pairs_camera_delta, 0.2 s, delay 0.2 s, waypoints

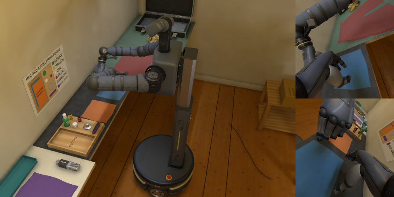R -354 -144 2094, -1 77 64, -26 62 -74, 96, tips 15 -12 123, 21 106 124, 4 106 125, -13 107 122, -28 104 102. L -244 -105 2018, -2 73 68, 6 68 -73, 15, tips 15 -26 124, 15 -68 125, 6 -44 74, -10 -40 66, -22 -39 60. Base. Camera 1343, 1 -76 -65

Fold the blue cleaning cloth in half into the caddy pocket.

R: position x=+0 y=-2 z=+0 rotation rx=-0.1 ry=+0.1 rz=+0.4 | L: position x=+40 y=-16 z=+43 rotation rx=-2.7 ry=+13.6 rz=+11.6 grip=+1 thumb thumb_x=+0 thumb_y=+0 thumb_z=+0 index index_x=+0 index_y=+0 index_z=+0 middle middle_x=+0 middle_y=-1 middle_z=-1 ring ring_x=+0 ring_y=-1 ring_z=-1 little little_x=+0 little_y=+0 little_z=+0 | base forward=+0 left=+0 turn_left=+0.1
